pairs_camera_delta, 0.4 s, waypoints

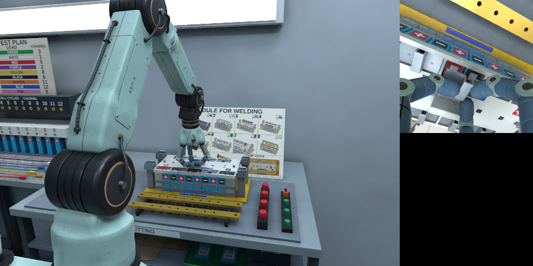R -27 114 1040, 3 92 38, -94 -10 32, 14, tips 0 -17 132, 12 7 131, -13 8 131. Base. Camera 526, -3 -96 -28

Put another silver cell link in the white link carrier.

position x=+3 y=+9 z=+1 rotation rx=-0.1 ry=-0.4 rz=-0.4 grip=-14 thumb thumb_x=+0 thumb_y=+5 thumb_z=-3 index index_x=+1 index_y=-4 index_z=+0 middle middle_x=+1 middle_y=-4 middle_z=-2
